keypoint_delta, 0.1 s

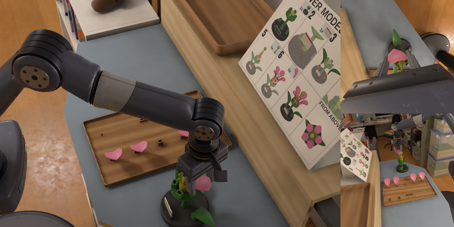R 70 912 632, 0 100 0, -78 0 -63, 49. Base. Camera 1098, 0 73 68, 100 0 0

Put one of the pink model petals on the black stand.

R500501501492500492508499505 B500500500
